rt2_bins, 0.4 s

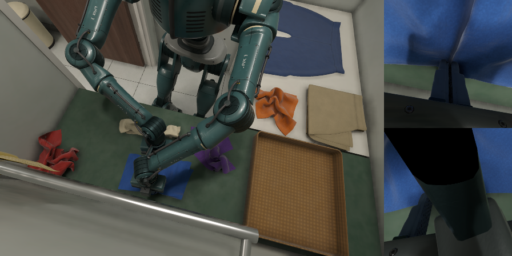R 495 87 804, 28 10 -96, 33 -94 0, 48. L 612 115 798, 26 7 -96, -24 97 1, 2. Base. Camera 577 235 1530, -34 -11 -93, -41 91 5

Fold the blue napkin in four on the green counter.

0 128 128 128 128 128 128 144 129 129 132 129 127 130 255 128 128 128
